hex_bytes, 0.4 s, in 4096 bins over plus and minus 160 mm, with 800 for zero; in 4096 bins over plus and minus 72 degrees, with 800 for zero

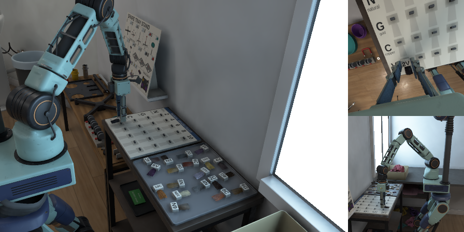R -203 701 1257, 1 100 0, 47 -1 -88, 31. Base. Camera 760, 3 48 88, 100 -5 0

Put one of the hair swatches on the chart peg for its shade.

7EC7CE8C280E7F17FFFF3800800800
